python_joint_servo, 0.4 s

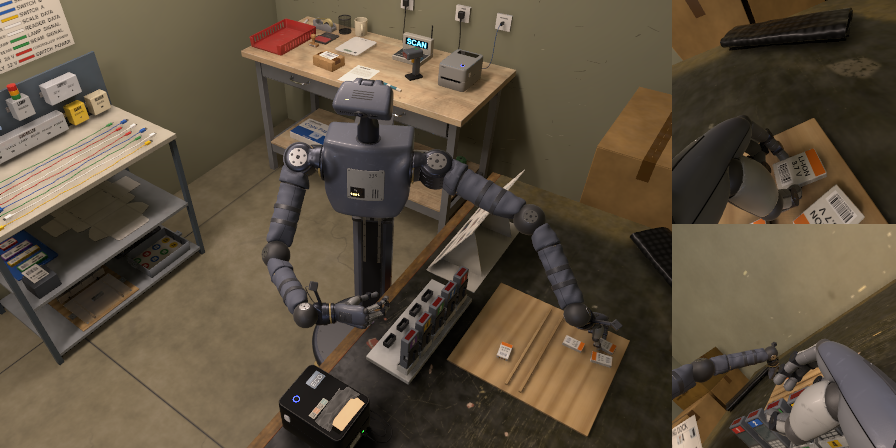R joints 46 11 -42 68 125 -68 -4, 497 93 1104, -74 66 -10, 64 74 20, 28, tips 15 25 124, 23 68 126, 6 68 125, -10 41 66, -21 39 59. L joints 66 66 -105 43 69 -72 149, 379 785 875, 16 30 -94, 88 -48 -1, 17, tips 15 -25 124, 16 -70 125, 7 -44 67, -10 -40 59, -21 -39 53. Torso joints 773. Base. Camera 1592 205 2362, -74 -16 -66, -17 98 -4
right.servo_j([0.798, 0.190, -0.739, 1.195, 2.177, -1.193, -0.063])
right.gripper.move(0.028)
right.move_thumb(0.015, 0.025, 0.124)
right.move_index(0.023, 0.068, 0.126)
right.move_middle(0.006, 0.068, 0.125)
right.move_ring(-0.010, 0.041, 0.066)
right.move_little(-0.021, 0.039, 0.059)
left.servo_j([1.155, 1.156, -1.828, 0.746, 1.199, -1.265, 2.594])
left.gripper.move(0.017)
left.move_thumb(0.015, -0.025, 0.124)
left.move_index(0.016, -0.070, 0.125)
left.move_middle(0.007, -0.044, 0.067)
left.move_ring(-0.010, -0.040, 0.059)
left.move_little(-0.021, -0.039, 0.053)
torso.move(0.773)
base.move(0.000, 0.000, 0.000)

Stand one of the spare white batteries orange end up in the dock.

right.servo_j([0.797, 0.191, -0.739, 1.199, 2.177, -1.192, -0.062])
right.move_middle(0.006, 0.069, 0.126)
right.move_ring(-0.010, 0.040, 0.066)
left.servo_j([1.263, 1.306, -1.796, 1.022, 1.140, -1.356, 2.612])
left.gripper.move(0.003)
left.move_thumb(0.016, -0.040, 0.120)
left.move_index(0.017, -0.056, 0.121)
left.move_middle(0.007, -0.044, 0.064)
left.move_ring(-0.010, -0.041, 0.057)
left.move_little(-0.021, -0.041, 0.051)
